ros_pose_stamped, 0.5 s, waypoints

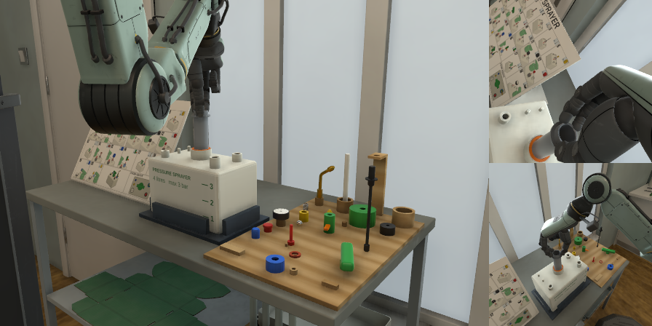R 124 516 271, 1 1 -100, -13 99 1, 25, tips 19 33 149, 31 77 150, 7 79 149, -13 51 68. Base. Camera 301 -458 385, -7 97 -24, 100 7 -1
pose: {position: {x: 0.1238, y: 0.5159, z: 0.2713}, orientation: {x: -0.067, y: 0.998, z: 0.003, w: 0.004}}
gripper: {position: 0.0251}
thumb: {thumb_x: 0.0189, thumb_y: 0.0333, thumb_z: 0.1486}
index: {index_x: 0.0315, index_y: 0.0765, index_z: 0.1502}
middle: {middle_x: 0.0075, middle_y: 0.0786, middle_z: 0.1495}
ring: {ring_x: -0.0135, ring_y: 0.0514, ring_z: 0.0676}
base: {forward: 0.0000, left: 0.0000, turn_left: 0.000}

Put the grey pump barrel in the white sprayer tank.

pose: {position: {x: 0.1236, y: 0.5160, z: 0.2088}, orientation: {x: -0.067, y: 0.998, z: 0.005, w: 0.004}}
gripper: {position: 0.0100}
thumb: {thumb_x: 0.0219, thumb_y: 0.0514, thumb_z: 0.1436}
index: {index_x: 0.0294, index_y: 0.0660, index_z: 0.1472}
middle: {middle_x: 0.0075, middle_y: 0.0721, middle_z: 0.1475}
ring: {ring_x: -0.0134, ring_y: 0.0506, ring_z: 0.0680}
